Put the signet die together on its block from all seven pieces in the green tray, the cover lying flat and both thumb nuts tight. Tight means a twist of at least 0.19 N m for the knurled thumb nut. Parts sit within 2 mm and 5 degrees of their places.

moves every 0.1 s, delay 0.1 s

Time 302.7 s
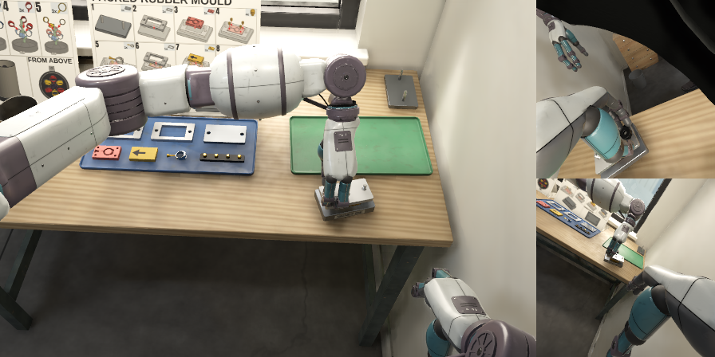C553 R563680318500600500509500600119t521486652i530630654m506630655e511651195 L534707405498600501469498595028t521466653i534418654m509417654e418652423

L499500499499453498500
L500499499500456498500
L500499499500462497500
L500499499499466497500
L499500499499468498500
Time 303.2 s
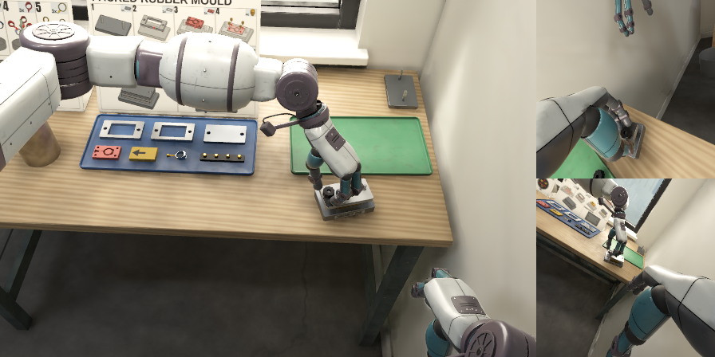C553 R563680318500600500509500600119t521486652i530630654m506630655e511651195 L534707405499600500409499541028t521466653i534418654m509417654e401635430

L500500499500469498500
L500500498500470499500e491497501
L500500497500470499500e491525496
L499501499501466499500e493543491
L500501500501461499500
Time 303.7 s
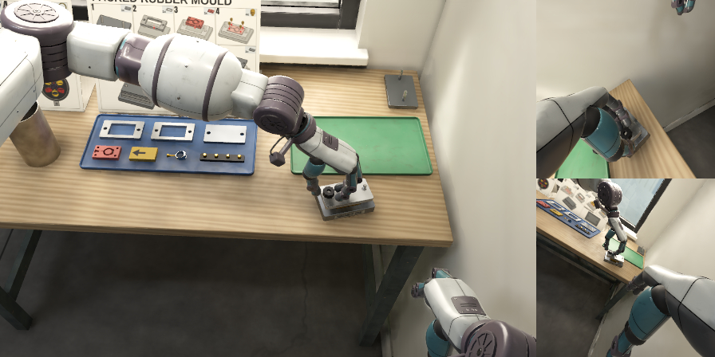C553 R563681318500600500509500600119t521486652i530630654m506630655e511652195 L533707404500600498400500493028t521466653i534418654m509417654e396638429

L501499500501456499500
L500501499501453500500t500499500i500499501
L501501499502450500500t500495500i500503501m500503501
L502500499502450501500t500494500i500504500m500504500
L502500498502456501500i500507500m500505501
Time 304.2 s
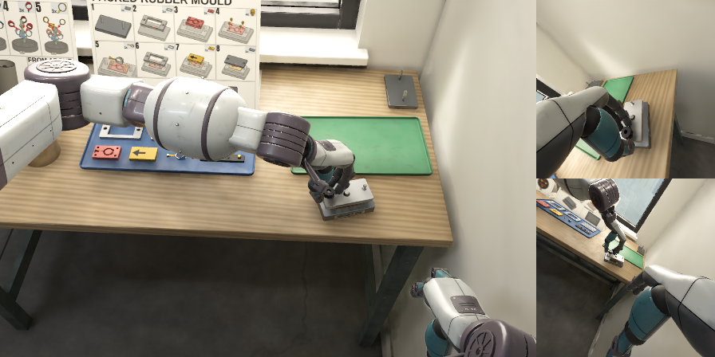C553 R563680318500600500509500600119t521486652i530630654m506630655e511651195 L533707405502600498437500423025t521464653i534418655m509418655e406665419

L501500498502465501500t500496500i500506500m500505500
L500500498502478501500t501498499i500501499m500500499
L500500499t501493498i500502499m500501499
L500500500501504501500t501489497i499504498m500504498e499494504
L500500500501516501500t501488497i499505498m500505498
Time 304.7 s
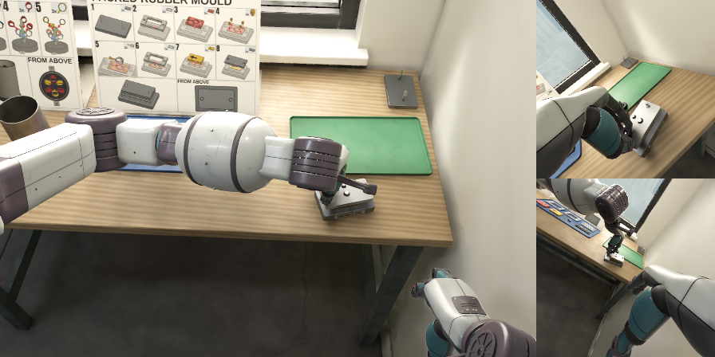C553 R563680318500600500509500600119t521486652i530630654m506630655e511651195 L534707404502600499474500403017t521460653i534423654m509422654e416674412

L499499501501529501500i499505498
L499499502500540500500t501488496i499507498m499506498
L499499501499548500500e460448531
L499499501499550500500
L500498501498549499500
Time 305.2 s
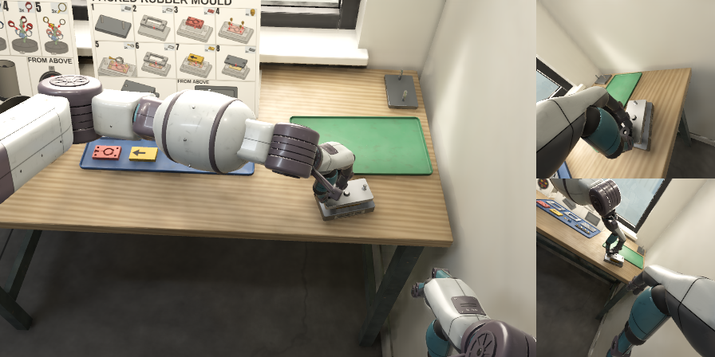C553 R563680318500600500509500600119t521486652i530630654m506630655e511652195 L533707405500600501422500437014t522458653i534424654m508424654e400654424

L500498501498546499500
L501498501498542499500e495442515
L501498501498537499500e502450511
L501498502498532499500e506471505
L501498501498530500500
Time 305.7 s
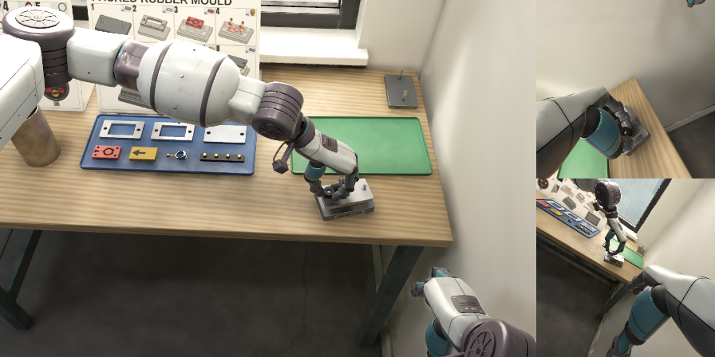C553 R563681318500600500509500600119t521486652i530630654m506630655e511651195 L533708405500600500401500513014t521458652i534424654m508424654e398631431

L501498501499531500500
L501498500499532500500
L501498500499533500500
L501498500499538501500
L501498500500543501500
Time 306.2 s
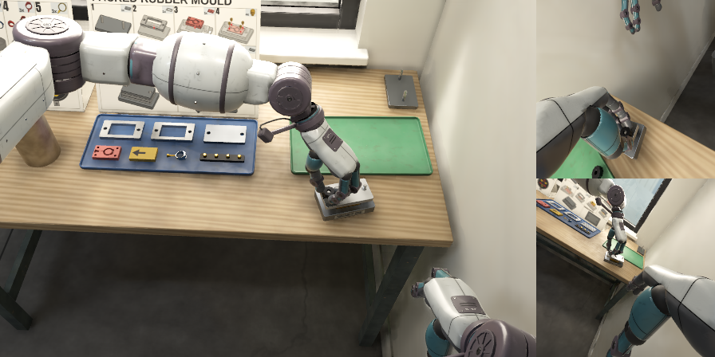C553 R563680318500600500509500600119t521486652i530630654m506630655e511651195 L534707405500600500425501566014t521458652i534424654m508424654e404644427

L501499500500547501500
L501499499500549501500
L501499499500551502500
L501499498501550502500t500490498i499506499m501503499
L501498498501543502500t500496499i500502499m500501499
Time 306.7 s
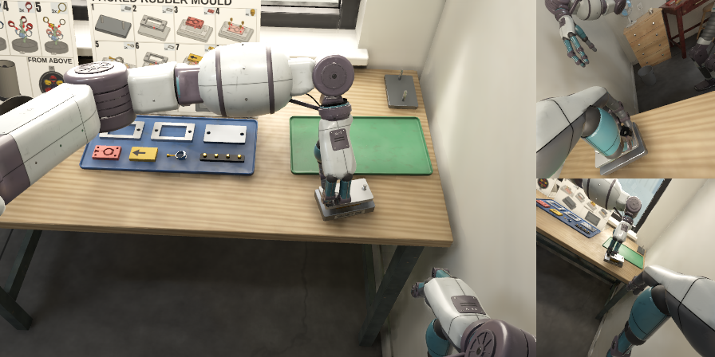C553 R563680318500600500509500600119t521486652i530630654m506630655e511651195 L534707405502600500501500600014t521459652i534424654m508424654e429657417

L501498498501532502500t501500500i500499500m500499500e536495489
L501499499501519502500
Lt500500499i500498500m500499500
Lm500498500
Lt499501499i500497500m500497500
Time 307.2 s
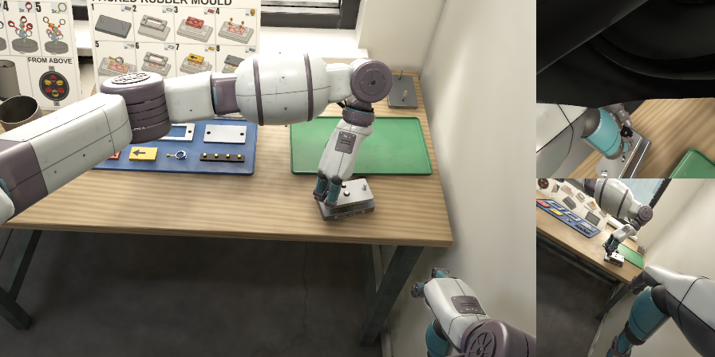C553 R563680318500600500509500600119t521486652i530630654m506630655e511651195 L535707405500600500532500595018t522461653i534422654m508423654e439656414

Lt499503500i500496500m500495500
Lt499503500i500497500m500497500
L499500500500493500500
L499500500500482500500t500502500i500499500
L499500501500469500500t500502501m500499501e468495515
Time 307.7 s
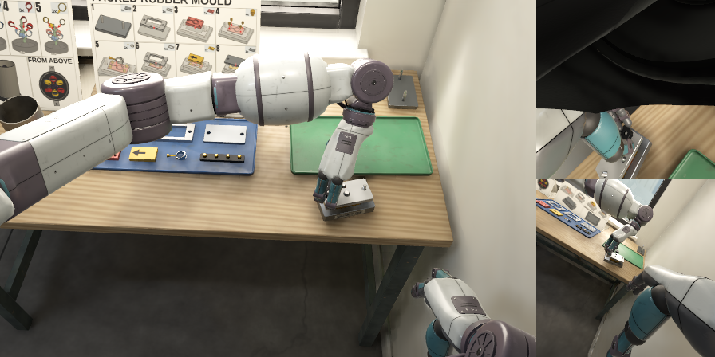C553 R563681318500600500509500600119t521486652i530630654m506630655e511651195 L535707405499600501521499598025t521464652i534419654m508419654e436656415

L499499501500458499500
L498499501500451499500m501499501
L498499501499450498500t501501500m501499500
L499499500499451498500
L499499500499453498500
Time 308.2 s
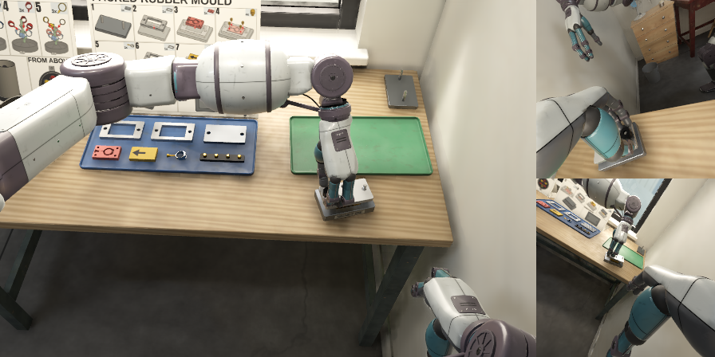C553 R563680318500600500509500600119t521486652i530630654m506630655e511652195 L534707405498600501450499587028t521466653i534418654m509417654e412648425

L500499499499458497500
L500499499500464497500
L500499499500468498500i500499500
L500499499499469498500
L500500499500470498500
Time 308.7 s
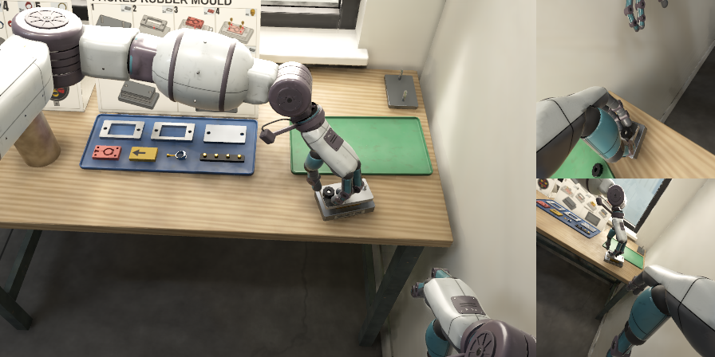C553 R563680318500600500509500600119t521486652i530630654m506630655e511652195 L534707405499600499405500530029t522467653i534417654m509417654e400630431

L499500498500471499500e492489502
L500500498500470499500e493513498
L500501498500465499500e492536494
L500501499501460499500
L500500500502455500500
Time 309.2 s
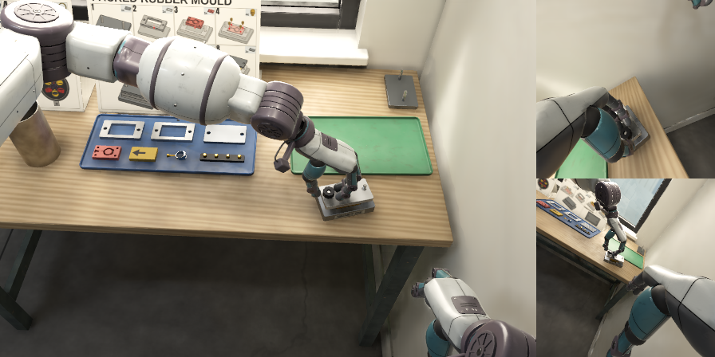C553 R563681318500600500509500600119t521486652i530630654m506630655e511652195 L533708405500600498404500471029t522467653i534417654m509417654e397639429

L501499500502452500500
L501501499502450500500t500496500i500503500m500504500
L502500499502450500500t500495500i500504500
L502500498502457500500m500505500
L501500498502466501500t500496500i500504500m500505500
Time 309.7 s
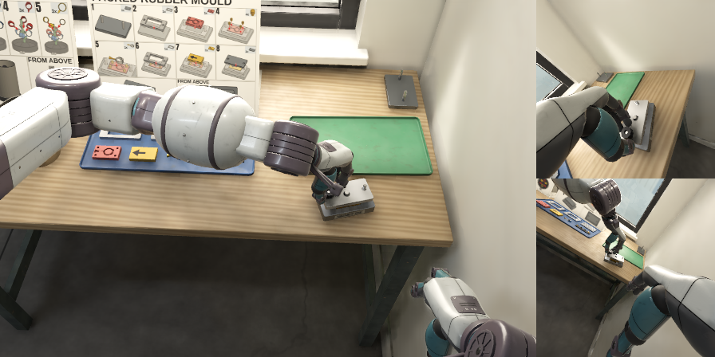C553 R563680318500600500509500600119t521486652i530630654m506630655e511651195 L534707405503600498457500410022t522463653i534420654m509421654e411667417

L500501499502480501500t500501500i500504500
L500500499501492501500i500504500m499500500
L500500500501505501500t500497499i499500500m500502499
L500500500501516501500t501491498i499501499m500504498
L499500500500530501500t501487497i499504499m500506498e473469522
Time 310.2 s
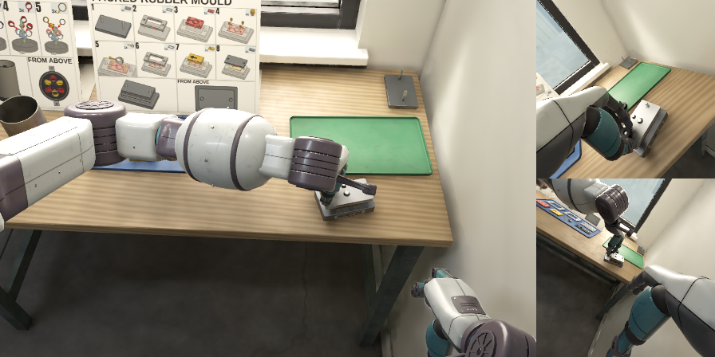C553 R563680318500600500509500600119t521486652i530630654m506630655e511651195 L534707405502600500468501405018t522462653i534423654m509423654e414670415

L499499501500542500500t501487497i499505499m499506498
L499499501499549500500m499507498
L499499501498550500500t500488497i499505498
L500499501498548500500i499506498
L500499500498546499500e486437518
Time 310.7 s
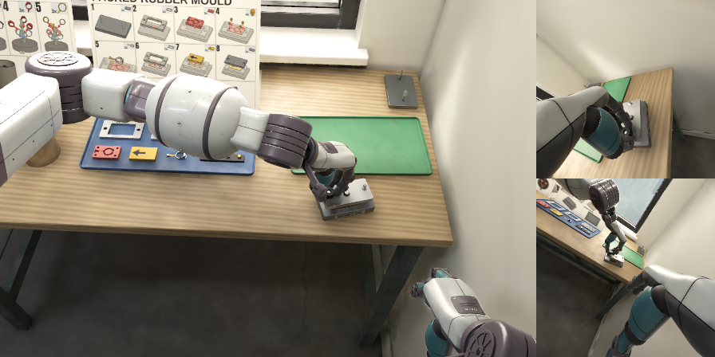C553 R563680318500600500509500600119t521486652i530630654m506630655e511652195 L533707405499600501408500462014t522459653i533423654m508425654e398645428

L500499500498542499500e496439514
L500498501498535499500e503457508
L501498502498530499500
L501499501498529500500
L501499501499530500500
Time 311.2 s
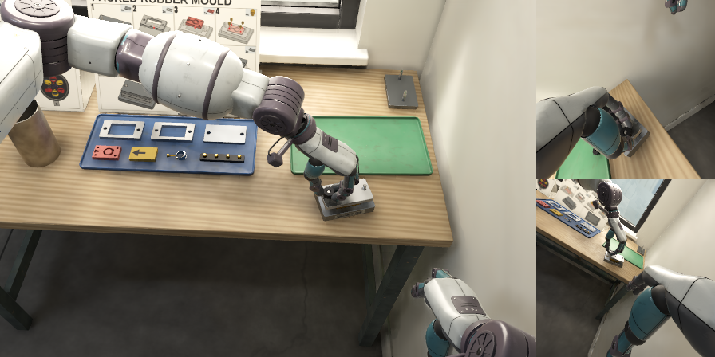C553 R563681318500600500509500600119t521486652i530630654m506630655e511652195 L534708405500600500402500518014t522459653i533424654m508425654e399630431

L501499501499532500500
L501499500499533500500t500490497
L501499500499537501500
L501499500500543501500e536539485
L501499500500548501500
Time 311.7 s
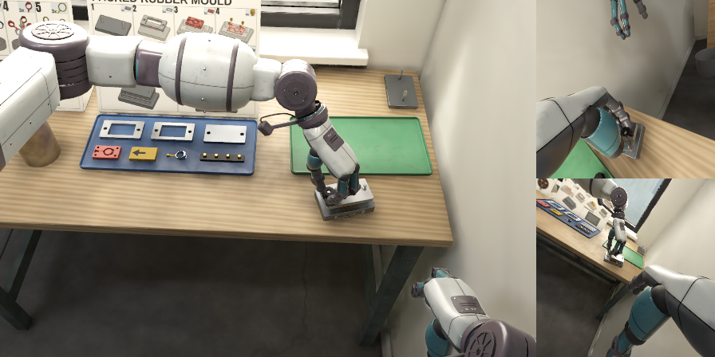C553 R563680318500600500509500600119t521486652i530630654m506630655e511652195 L534707405501600500437501577014t522459653i533424654m508425654e408646426

L501499500500549502500
L501499499500550502500
L501499499501549502500t499492498i500505499m500505498
L501499499501542502500t500497499i500502499m500502499
L501499499502532503500t500499500i500499500m500499500
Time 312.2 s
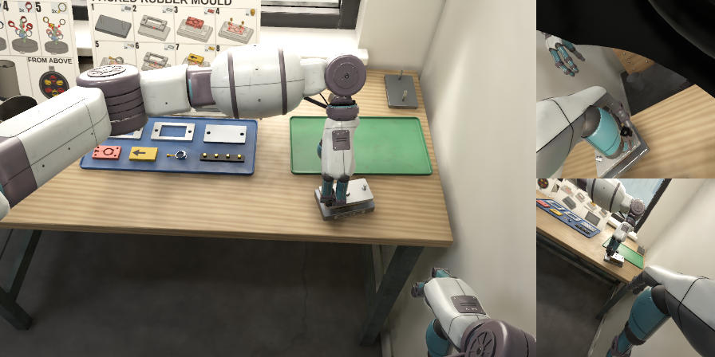C553 R563680318500600500509500600119t521486652i530630654m506630655e511652195 L535707405502600499516500599015t521460653i534424654m508425654e433657416

L500499499502519502500t500501500
Li500499500m500499500
Li500498500m500498500
Lt500501499i500497500m500497500
L500500500500500501500t500505499i500495500m500493500
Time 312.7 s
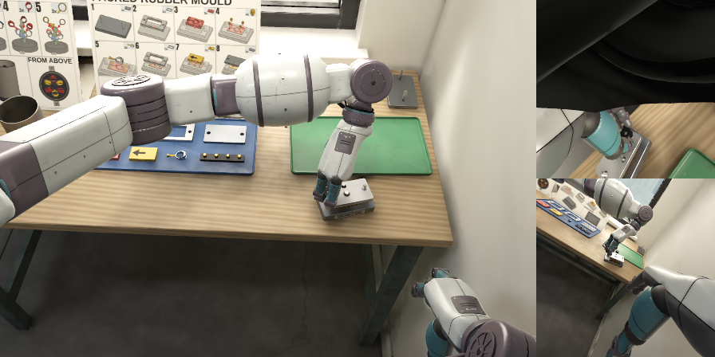C553 R563680318500600500509500600119t521486652i530630654m506630655e511652195 L535707405501600501532499595019t522462653i534422654m508423654e439657414

Lt499506500
Lt499503500i500499500m501498500
L501492502500495500500t500503501i500497501m501498500e496493504
L501483506500487500500t500503500i500497500m501498500
L502481513501475499500
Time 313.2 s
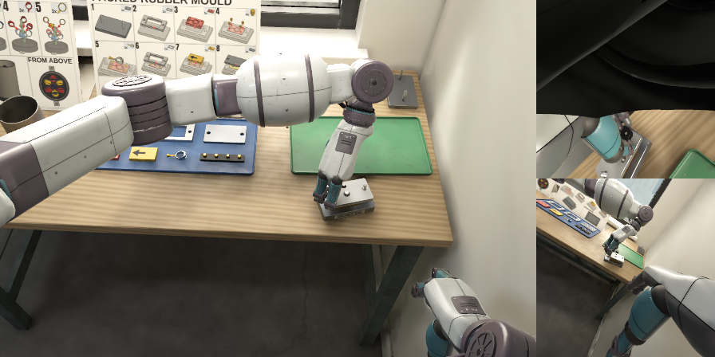C553 R563680318500600500509500600119t521486652i530630654m506630655e511651195 L535704406500600501524499597031t521468653i534416655m509416654e438654415

L503490517500464499500i500499500
L504497520500458499500
L505502521499457499500
L505503521500457498500
L505503521500456498500e458482517
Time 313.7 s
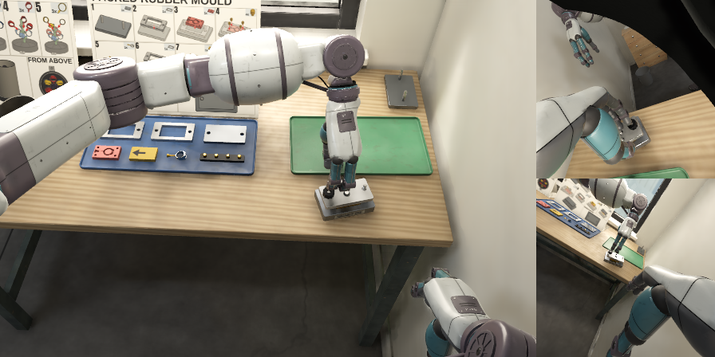C553 R563680318500600500509500600119t521486652i530630654m506630655e511651195 L537702415499600500463499593034t521469653i534415655m509415655e421651422

L505502521500456498500e459476516
L505503521500457498500e463474514
L505503518500463497500e471474512
L504503514500470498500
L503502512500474498500
